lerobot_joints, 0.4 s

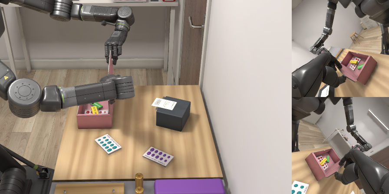R joints 58 31 -58 59 119 -86 -102, 492 -132 175, -1 39 -92, -42 83 36, 14, tips 15 26 124, 15 67 125, 6 44 74, -10 40 66, -22 39 60. L joints 54 27 -46 57 109 -92 -100, 495 132 175, -2 -39 -92, 44 83 -36, 14, tips 15 -26 124, 16 -67 125, 6 -44 74, -10 -40 66, -21 -39 60. Torso joints 388. Base. Camera 582 -1338 1000, 3 82 -57, 100 -4 1
{"right_j1.pos": 57.9, "right_j2.pos": 31.4, "right_j3.pos": -57.9, "right_j4.pos": 59.0, "right_j5.pos": 118.9, "right_j6.pos": -86.1, "right_j7.pos": -101.6, "right_grip.pos": 15, "right_thumb_x.pos": 15.1, "right_thumb_y.pos": 26.3, "right_thumb_z.pos": 124.1, "right_index_x.pos": 15.2, "right_index_y.pos": 67.2, "right_index_z.pos": 125.2, "right_middle_x.pos": 6.4, "right_middle_y.pos": 43.6, "right_middle_z.pos": 74.3, "right_ring_x.pos": -9.9, "right_ring_y.pos": 40.1, "right_ring_z.pos": 66.1, "right_little_x.pos": -21.7, "right_little_y.pos": 39.4, "right_little_z.pos": 60.0, "left_j1.pos": 54.1, "left_j2.pos": 27.4, "left_j3.pos": -46.1, "left_j4.pos": 57.3, "left_j5.pos": 109.1, "left_j6.pos": -92.4, "left_j7.pos": -100.4, "left_grip.pos": 14, "left_thumb_x.pos": 15.3, "left_thumb_y.pos": -26.4, "left_thumb_z.pos": 124.1, "left_index_x.pos": 15.5, "left_index_y.pos": -66.9, "left_index_z.pos": 125.5, "left_middle_x.pos": 6.3, "left_middle_y.pos": -43.7, "left_middle_z.pos": 74.5, "left_ring_x.pos": -9.9, "left_ring_y.pos": -40.2, "left_ring_z.pos": 66.3, "left_little_x.pos": -21.5, "left_little_y.pos": -39.4, "left_little_z.pos": 59.6, "t1.pos": 388.5, "forward.pos": 0.0, "left.pos": 0.0, "turn_left.pos": 0.0}

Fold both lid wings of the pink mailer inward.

{"right_j1.pos": 43.6, "right_j2.pos": 48.5, "right_j3.pos": -55.4, "right_j4.pos": 93.5, "right_j5.pos": 108.2, "right_j6.pos": -43.9, "right_j7.pos": -63.8, "right_grip.pos": 14, "right_thumb_x.pos": 15.2, "right_thumb_y.pos": 26.1, "right_thumb_z.pos": 124.4, "right_index_x.pos": 14.9, "right_index_y.pos": 67.3, "right_index_z.pos": 125.5, "right_middle_x.pos": 6.3, "right_middle_y.pos": 44.0, "right_middle_z.pos": 74.0, "right_ring_x.pos": -10.1, "right_ring_y.pos": 40.2, "right_ring_z.pos": 66.4, "right_little_x.pos": -21.6, "right_little_y.pos": 39.4, "right_little_z.pos": 60.1, "left_j1.pos": 35.7, "left_j2.pos": 42.5, "left_j3.pos": -40.8, "left_j4.pos": 92.4, "left_j5.pos": 99.0, "left_j6.pos": -53.7, "left_j7.pos": -61.9, "left_grip.pos": 14, "left_thumb_x.pos": 15.4, "left_thumb_y.pos": -26.4, "left_thumb_z.pos": 124.1, "left_index_x.pos": 15.4, "left_index_y.pos": -67.1, "left_index_z.pos": 125.5, "left_middle_x.pos": 6.0, "left_middle_y.pos": -43.4, "left_middle_z.pos": 74.7, "left_ring_x.pos": -9.9, "left_ring_y.pos": -40.4, "left_ring_z.pos": 66.7, "left_little_x.pos": -21.1, "left_little_y.pos": -39.6, "left_little_z.pos": 59.4, "t1.pos": 388.1, "forward.pos": -0.1, "left.pos": 0.2, "turn_left.pos": 0.0}
